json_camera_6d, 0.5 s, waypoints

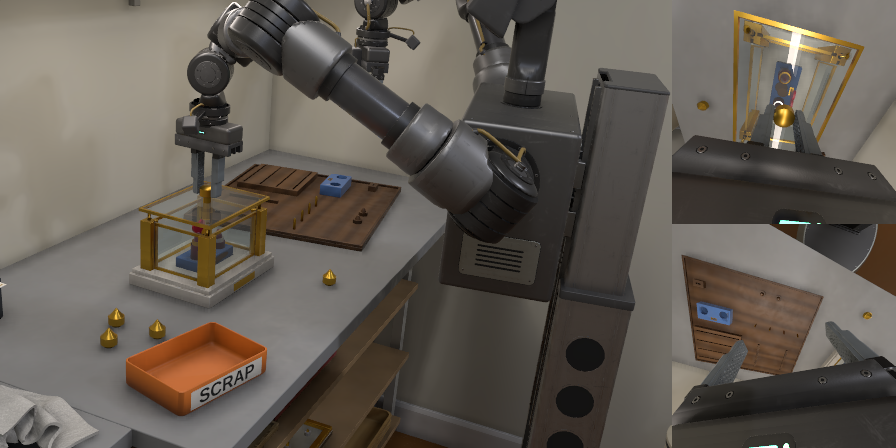R 64 -254 1669, -8 93 34, 23 35 -91, 110. L -228 -64 1409, -9 93 35, -89 -23 38, 27. Base. Camera 1423, 8 -93 -35
{"right": {"position": [0.064, -0.254, 1.669], "rotation": [0.970, -0.003, 0.242, 0.227, 0.355, -0.907], "gripper": 0.110}, "left": {"position": [-0.228, -0.064, 1.409], "rotation": [-0.440, 0.281, -0.853, -0.894, -0.230, 0.385], "gripper": 0.027}, "base": [0.000, 0.000, 0.000]}

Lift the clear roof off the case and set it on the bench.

{"right": {"position": [0.064, -0.254, 1.669], "rotation": [0.970, -0.002, 0.242, 0.227, 0.355, -0.907], "gripper": 0.110}, "left": {"position": [-0.170, -0.055, 1.364], "rotation": [-0.453, 0.279, -0.847, -0.887, -0.234, 0.397], "gripper": 0.017}, "base": [0.000, 0.000, -0.001]}
